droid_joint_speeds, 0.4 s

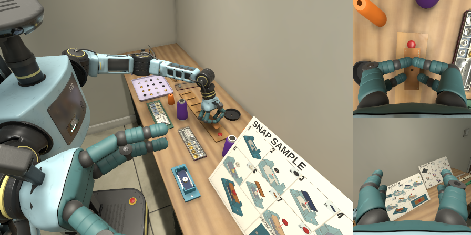R joints 21 51 47 142 -119 89 -58, 408 -393 492, 100 -3 -7, -4 -97 -22, 112, tips 19 -66 131, 19 66 131, -19 66 131, -19 -66 131. L joints 68 32 -70 67 -102 71 -128, 622 169 50, 20 -26 -94, -92 -39 -8, 0, tips 19 6 109, 19 -7 108, -19 -18 110, -19 18 110. Torso joints 647. Base. Camera 433 -515 703, 2 75 -66, 100 -6 -4

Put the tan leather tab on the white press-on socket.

[0.00, 0.01, -0.01, 0.00, 0.00, 0.00, 0.01, 0.00, 0.000, 0.000, 0.000, 0.000, 0.000, 0.000, 0.000, 0.000, 0.000, 0.000, 0.000, 0.000, 0.05, -0.15, -0.15, 0.79, -0.60, 0.23, 0.92, 1.00, 0.000, 0.000, 0.000, 0.000, 0.000, 0.000, 0.000, 0.000, 0.000, 0.000, 0.000, 0.000, -0.001, 0.000, 0.000, 0.000]
